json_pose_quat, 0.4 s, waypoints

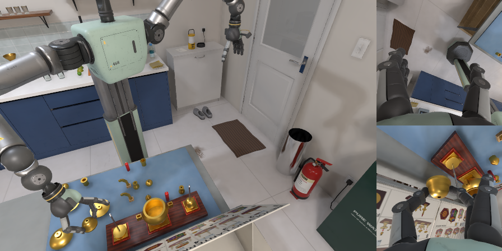R 534 -511 208, 44 17 -88, -36 93 0, 37, tips 0 -29 145, 23 88 141, 0 26 146, -23 80 144. L 455 470 517, 0 0 -100, 0 -100 0, 126, tips 0 76 145, 23 -74 147, 0 -74 147, -23 -74 147. Base. Camera 1039 -488 906, -55 55 -63, 73 68 -3
{"right": {"position": [0.534, -0.511, 0.208], "rotation": [0.238, -0.178, 0.954, 0.043], "gripper": 0.037, "thumb": [0.000, -0.029, 0.145], "index": [0.023, 0.088, 0.141], "middle": [0.000, 0.026, 0.146], "ring": [-0.023, 0.080, 0.144]}, "left": {"position": [0.455, 0.470, 0.517], "rotation": [0.000, -1.000, 0.000, 0.001], "gripper": 0.126, "thumb": [0.000, 0.076, 0.145], "index": [0.023, -0.074, 0.147], "middle": [0.000, -0.074, 0.147], "ring": [-0.023, -0.074, 0.147]}, "base": [0.000, 0.000, 0.000]}

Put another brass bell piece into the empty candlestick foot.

{"right": {"position": [0.560, -0.451, 0.256], "rotation": [0.230, -0.281, 0.929, 0.071], "gripper": 0.022, "thumb": [0.000, -0.013, 0.140], "index": [0.023, 0.089, 0.140], "middle": [0.000, 0.001, 0.137], "ring": [-0.023, 0.080, 0.145]}, "left": {"rotation": [0.000, -1.000, 0.000, 0.000]}}
